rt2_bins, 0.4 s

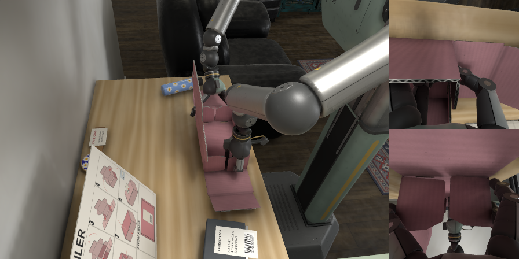R 407 -123 45, -9 75 -66, -99 -15 -4, 126, tips 0 -104 124, 23 67 148, 0 102 129, -23 71 146. L 383 130 25, 0 9 -100, 0 100 9, 0, tips 0 3 141, 23 -53 145, 0 -12 146, -23 -32 148. Base. Camera 618 734 852, -10 -69 -72, -99 11 3

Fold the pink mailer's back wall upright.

0 130 128 127 128 123 128 0 128 128 128 128 125 129 128 128 128 128 127 128 128 128 128 128 128 128 255 128 128 128 128 128 128 128 128 128 128 128 128 128 128 128
